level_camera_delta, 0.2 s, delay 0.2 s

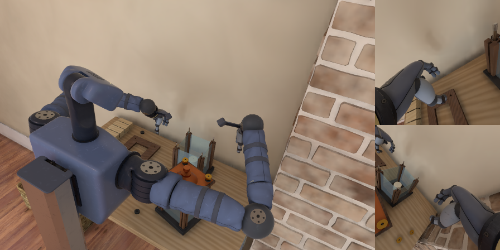R 262 790 922, 1 100 6, 19 -6 98, 38, tips 15 21 124, 24 73 126, 6 74 126, -10 40 66, -21 39 59. L -64 992 1263, 0 100 5, -44 4 -90, 60, tips 15 -9 124, 24 -84 125, 7 -84 125, -10 -40 66, -21 -39 59. Base. Camera 1994, 4 61 79, 100 -7 0

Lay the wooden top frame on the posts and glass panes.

R500500500500500500501t500500500r500500500l501500499 L443574530498504499500t500500500i501500500m500499500r500500500l500500500 B500500500
